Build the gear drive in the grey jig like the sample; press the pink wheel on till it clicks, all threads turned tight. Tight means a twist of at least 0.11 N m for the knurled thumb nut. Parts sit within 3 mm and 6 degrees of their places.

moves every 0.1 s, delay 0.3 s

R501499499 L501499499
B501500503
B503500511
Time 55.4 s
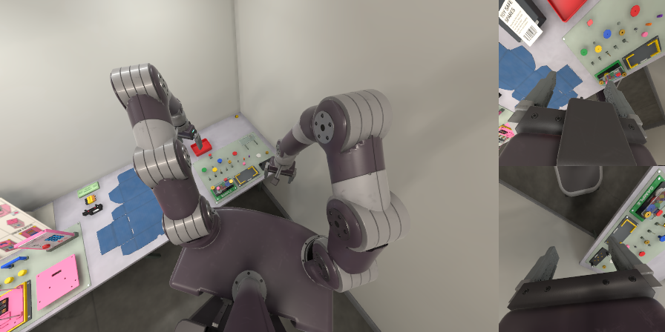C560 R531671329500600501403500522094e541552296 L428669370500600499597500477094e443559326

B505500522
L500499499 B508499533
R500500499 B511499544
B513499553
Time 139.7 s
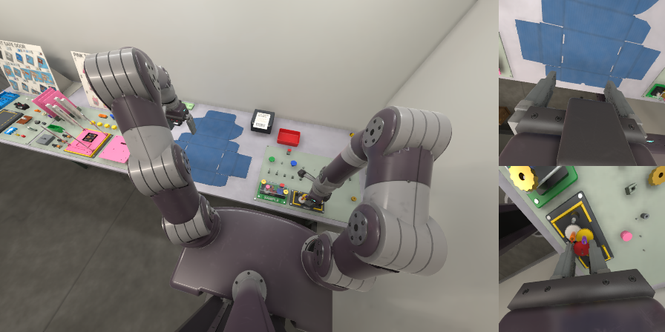C560 R567683308500600500554500584028e564556293 L428641370500600499597500477094e447547314

hold
R500500499500500500510
hold
hold
hold
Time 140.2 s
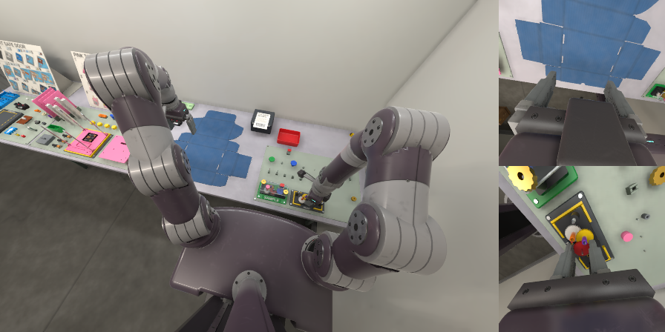C560 R566683308500600500554500584030e564557294 L428641370500600499597500477094e447547314

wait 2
R501492499
R501484499
R500472499
R500465499
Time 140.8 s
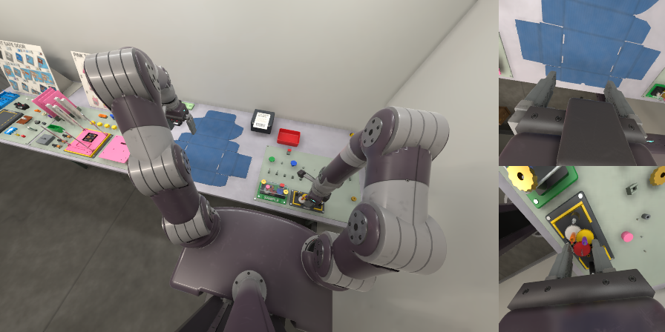C560 R566683308500600500554500584038e564556293 L427641370500600499597500477094e447547314

R501471501500496500500
R503484505500488500500
R506494514500473501500
R508498522500458501500
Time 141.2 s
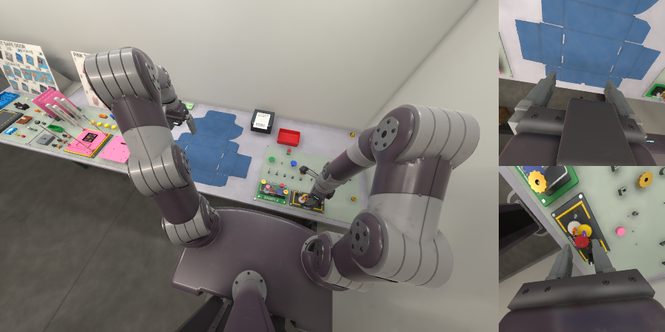C560 R567671308500600500554499584038e562547283 L428641370500600499597500477094e447547314

R510500526500448500500
R510500528500445500500
R511501529500443500500
R511506529501443501500
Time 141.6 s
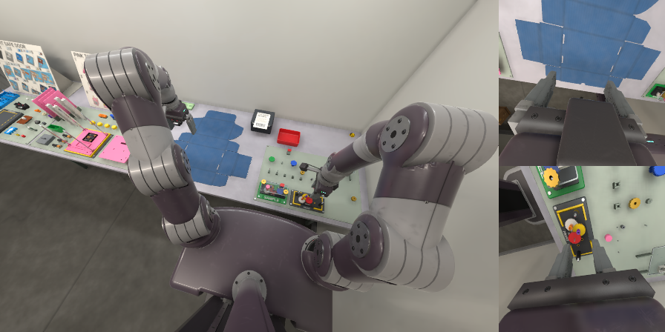C560 R569669315500600500512500599038e563548286 L428641370500600499597500477094e447547314

R511517529501442501500
R511528528501443501500
R510532525501449500500
R508529521501458500500
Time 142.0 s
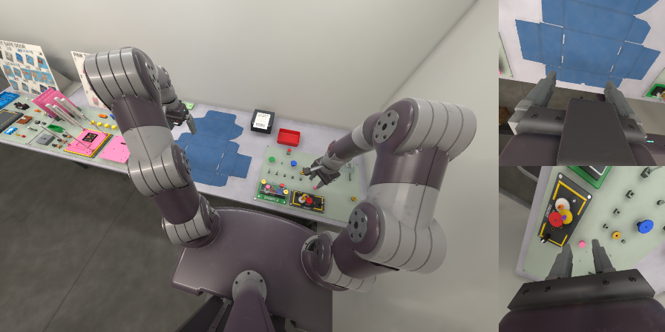C560 R573671327500600500436500577038e566554295 L428641370500600499597500477094e447547314

R505519512501474500500
R502509504501488500500
R501502500
hold
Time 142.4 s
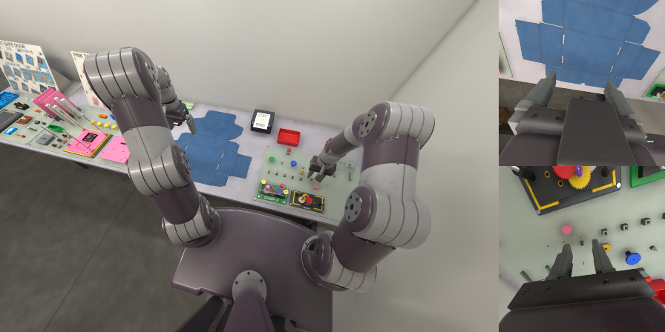C560 R576682336500600499403500525038e568563303 L427641370500600499597500477094e447547314

hold
hold
hold
R500499499
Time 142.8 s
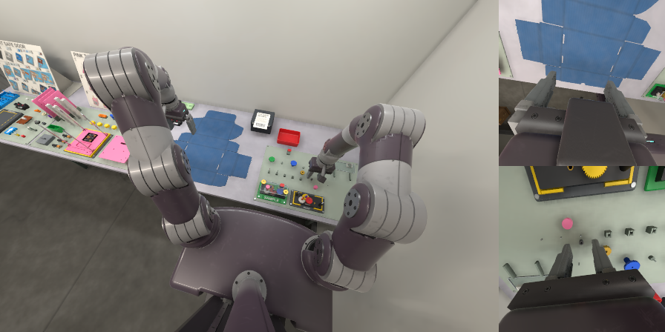C560 R577685338500600500401500515038e569565305 L427641370500600499597500477094e447547314

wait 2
R501504499500499500478
R501509500
R501512500
R500511499
R500507499501500499500
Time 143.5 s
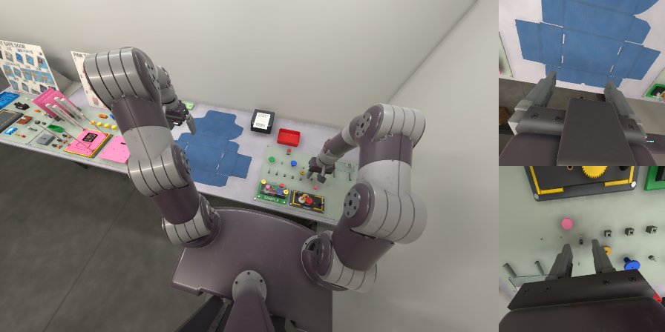C560 R577685338500600500401500514031e569566306 L427641370500600499597500477094e447547314

hold
hold
hold
hold
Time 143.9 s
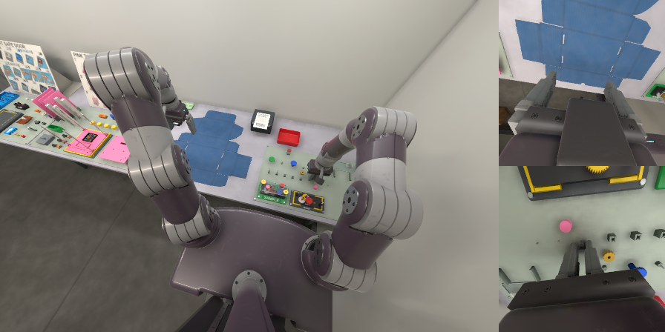C560 R577690338500600500401500514016e569569307 L427641370500600499597500477094e447547314

R501499499500500500484
hold
R500499499
hold
R500496499
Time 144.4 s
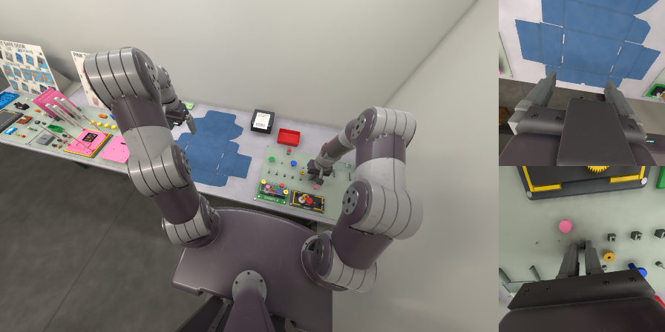C560 R577690338501600500401501514007e570569307 L427641370500600499597500477094e447547314

R500489499
R500478499
R500465498500501501500
R499462494500508501500
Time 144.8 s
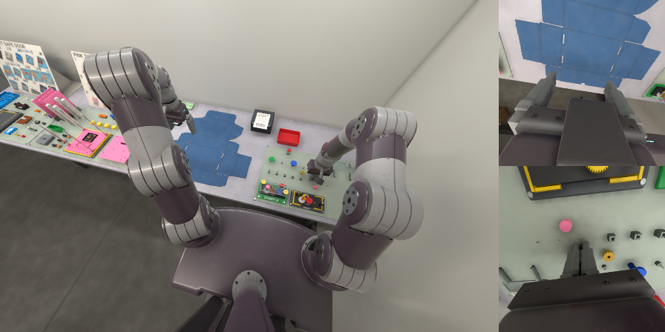C560 R577688338501600500401501514007e569568306 L427641370500600499597500477094e447547314

R497471488499520500500
R495483480499534500500
R493493474499547500500
R492498470499554500500
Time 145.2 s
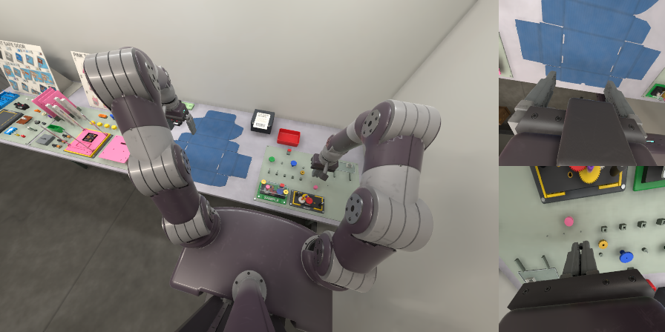C560 R576675336500600501404500527007e567558299 L427641370500600499597500477094e447547314

R491500468499557500500
R490500468499557500500
R490500468500558500500
R491499469500557500500
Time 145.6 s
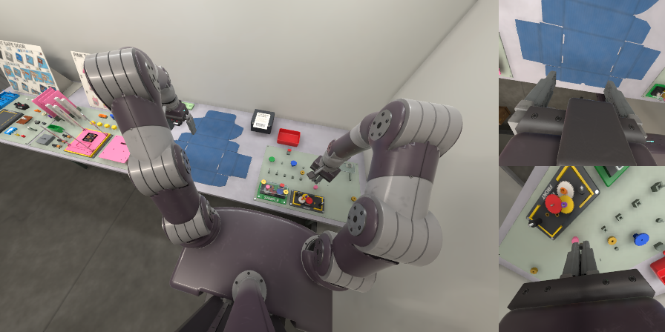C560 R573673325500600500446500584007e566553293 L427641370500600499597500477094e447547314

R491499469499556500500
R493500474499547500500
R495500482500532500500
R497500490500519500500
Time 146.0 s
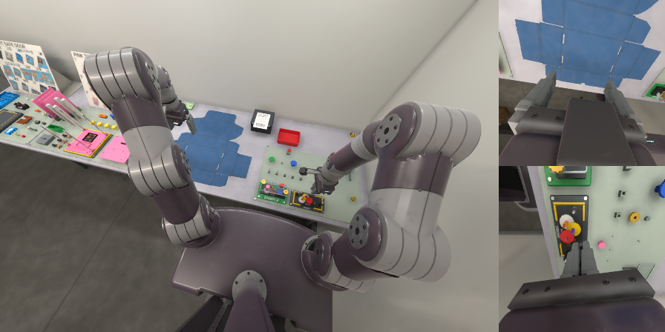C560 R570673314500600500515500599007e564551288 L428641370500600499597500477094e447547314

R499499495
hold
R501499499500500500500
hold
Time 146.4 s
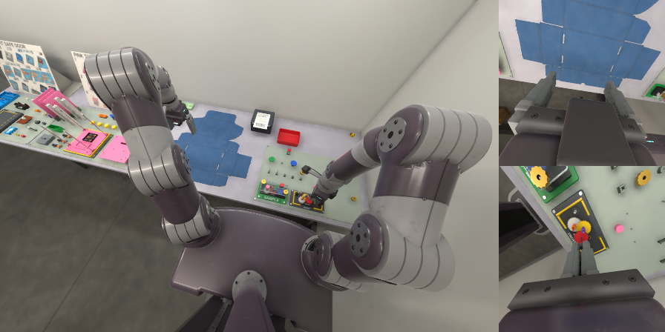C560 R568673307500600500554500584007e563549285 L428641370500600499597500477094e447547314

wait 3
R500501499
R500503500
R500504500
R500505500
R500505499
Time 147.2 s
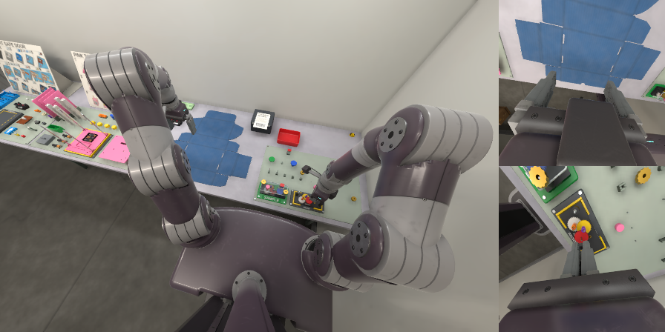C560 R568674307500600500555500584007e564550286 L428641370500600499597500477094e447547314

R500505499
R500505499
R500505499
R501505499
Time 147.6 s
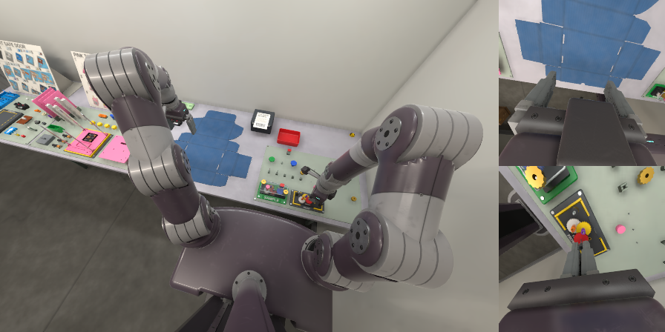C560 R568676307500600500554500584007e564551288 L428641370500600499597500477094e447547314

R501505498
R500505498
R500505499
R500505499
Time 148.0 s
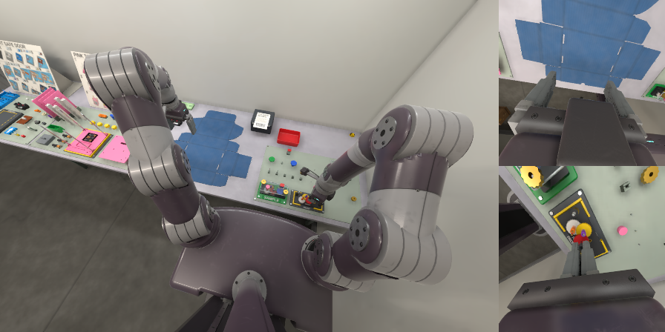C560 R568678307500600500554500584007e565553290 L428641370500600499597500477094e447547314

R500505499
R500504499
hold
R500499499
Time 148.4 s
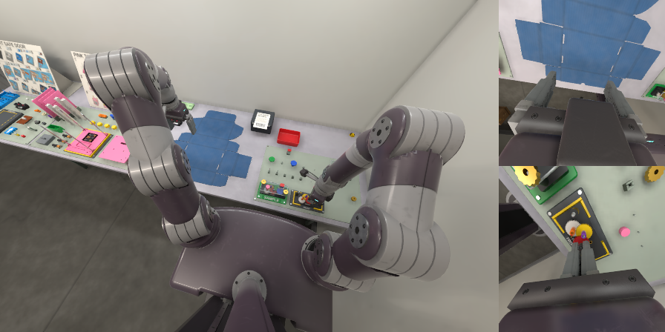C560 R568681307500600500555500584007e565555291 L428641370500600499597500477094e447547314

hold
R501500499
hold
hold
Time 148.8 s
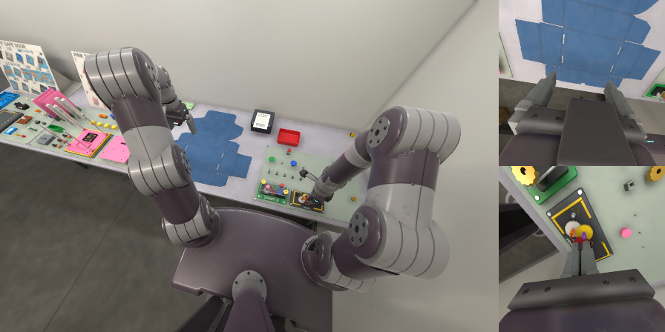C560 R568681307500600500555500584007e565555292 L428641370500600499597500477094e447547314

hold
R500499499500500500511
hold
hold
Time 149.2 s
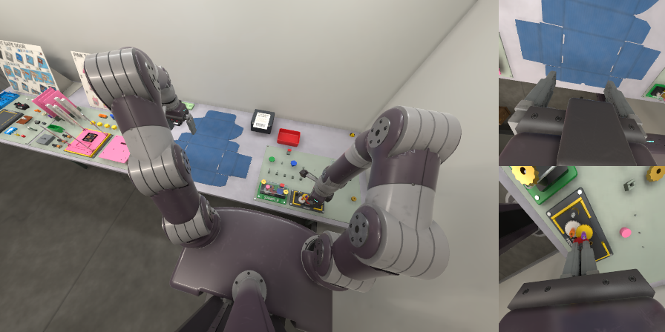C560 R568681307500600500554500584007e565555292 L428641370500600499597500477094e447547314

R501500499
hold
hold
hold
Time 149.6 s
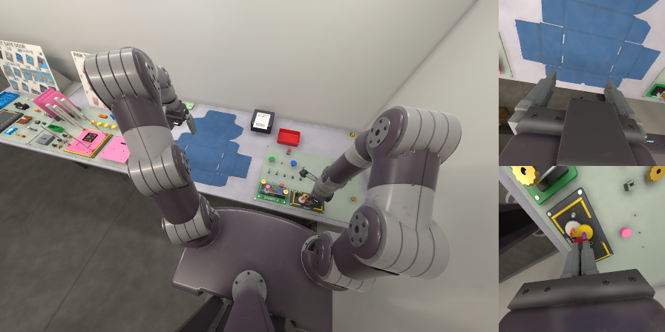C560 R568681307500600500554500584007e565555292 L428641370500600499597500477094e447547314

hold
R500492499
R500485499
R500481499
R498482501500499500500
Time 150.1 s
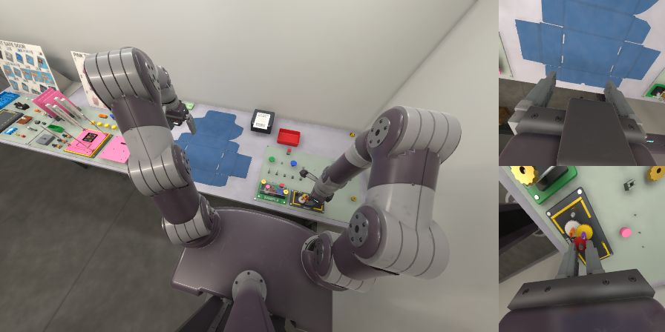C560 R568681307500600500554500584018e565555292 L427641370500600499597500477094e447547314

R491488509500495500500
R483496519500489500500
R474500531500483500500
R467500539500479500500
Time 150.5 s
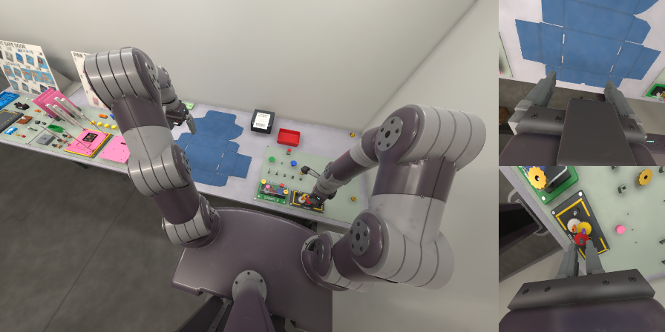C560 R566674309500600500552500585018e562550286 L427641370500600499597500477094e447547315

R464499542500478501500
R463499542500477501500
R463499543501477501500
R464500542501477501500
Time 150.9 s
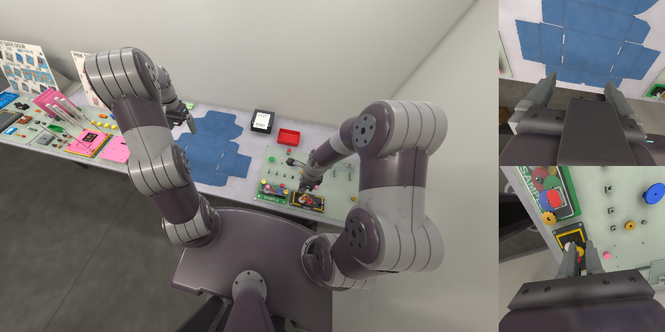C560 R553674323501600499527501596018e554553293 L428641370500600499597500477094e447547314

R470504536501481501500
R476508528501485501500
R487508516501491501500
R495505505
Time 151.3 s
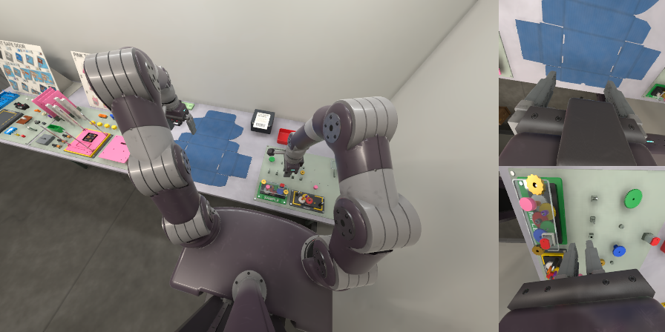C560 R540674338501600499499501600018e547557299 L428641370500600499597500477094e447547314

R500502500
hold
hold
hold
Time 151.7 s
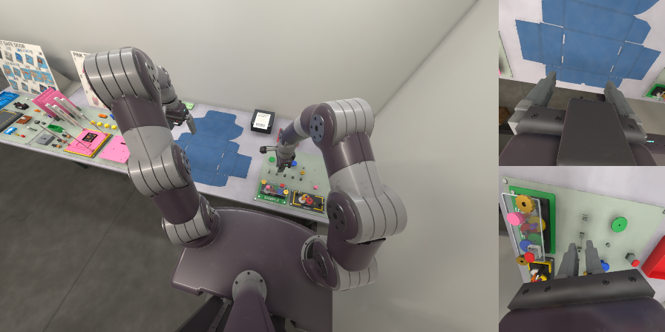C560 R535677344500600500488500599018e543562304 L428641370500600499597500477094e447547314

hold
R500506499500500500496
R501512500
R501515500
R501513499
